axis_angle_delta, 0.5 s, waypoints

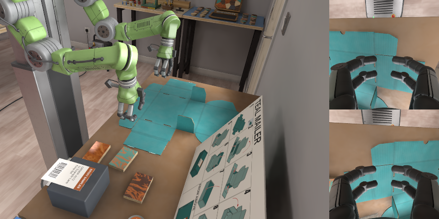R 392 -146 63, 1 23 -97, 0 97 23, 30, tips 18 -23 130, 18 23 130, -18 23 130, -18 -23 131. L 392 180 64, 1 -23 -97, 0 97 -23, 30, tips 18 23 130, 18 -23 131, -18 -23 131, -18 23 131. Base. Camera 708 -793 593, -24 78 -58, 94 33 6

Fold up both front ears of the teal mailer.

right position: -2.9 -1.2 -1.3; rotation: -0.45 0.85 0.27 0.4; gripper: 3.0; thumb: 0.0 0.0 0.1; index: 0.0 0.1 0.0; middle: 0.0 0.1 0.0; ring: 0.0 0.0 0.1
left position: -3.0 1.3 -1.4; rotation: 0.47 0.86 -0.19 0.5; gripper: 3.0; index: 0.0 0.0 0.0; middle: 0.0 0.0 0.0; ring: 0.0 0.0 0.0
base: 0.0 0.0 0.0
